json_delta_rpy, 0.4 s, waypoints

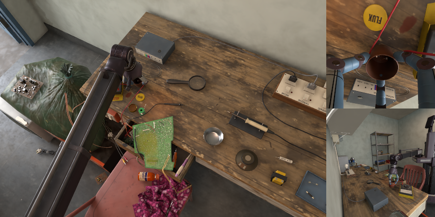R 575 885 55, 11 17 -98, -64 77 6, 50, tips 0 -31 146, 29 17 146, -30 17 146. Camera 631 169 1059, 2 47 -88, 97 -22 -10

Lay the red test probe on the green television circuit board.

{"arm": {"position": {"x": 0.7, "y": 0.5, "z": -0.2}, "rotation": {"roll": -0.2, "pitch": -0.5, "yaw": 1.5}, "grip": 0.25, "thumb": {"thumb_x": 0.0, "thumb_y": 8.8, "thumb_z": -3.1}, "index": {"index_x": -10.0, "index_y": -6.7, "index_z": -3.4}, "middle": {"middle_x": 10.5, "middle_y": -6.6, "middle_z": -3.5}}}
